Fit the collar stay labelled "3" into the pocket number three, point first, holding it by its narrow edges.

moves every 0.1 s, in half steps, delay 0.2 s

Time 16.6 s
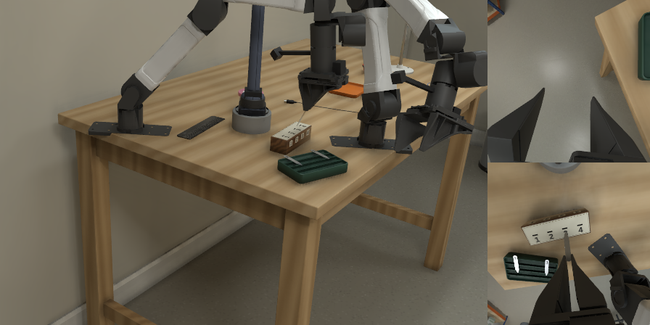C525 R542619588511599502553492585009 L592618532475581447460541582075

R499516498500500504500
R497516499500500504500
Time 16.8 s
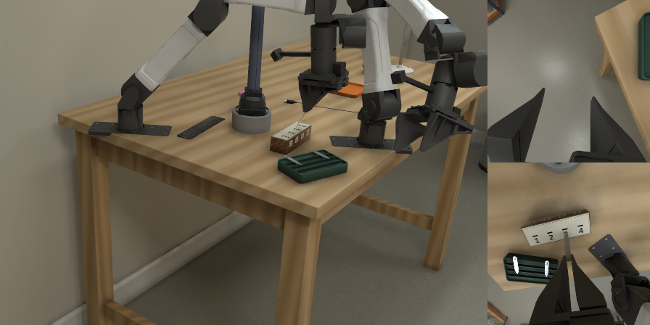C525 R542620588510599502553493585009 L592618532475581447460541582075

R496516500501500506500
hold
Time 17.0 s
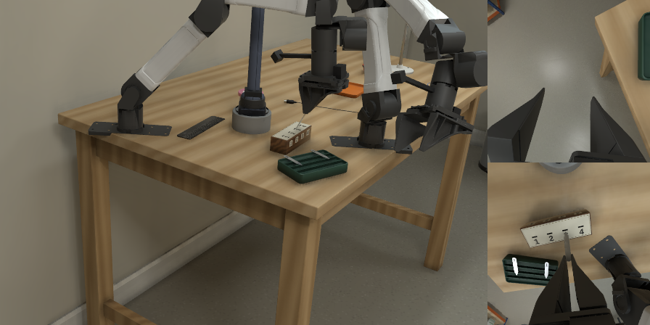C525 R542621588509600502553493585009 L592618532475581447460541582075

hold
R497506499501500502509
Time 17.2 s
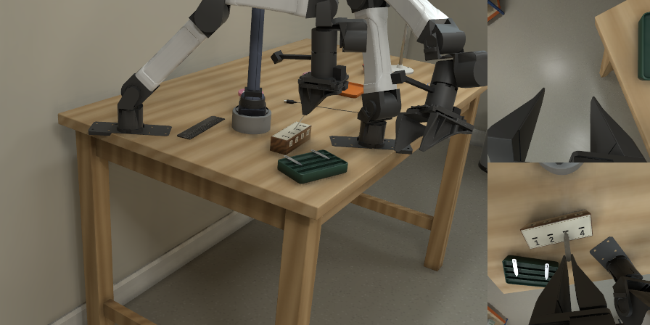C525 R542622588508600503553494585009 L592618532475581447460541582075

hold
hold
